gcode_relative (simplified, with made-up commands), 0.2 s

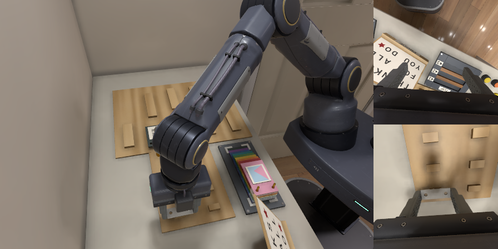R 598 -159 28, 0 0 -100, -93 36 0, 58. L 460 183 196, 0 0 -100, 0 100 0, 110. Base. Camera 747 60 551, -42 -58 -70, -83 56 3

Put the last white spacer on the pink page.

T1 G91 G1 X-12.3 Y4.9 Z27.1 A0.0 B0.0 C0.0 S52.7
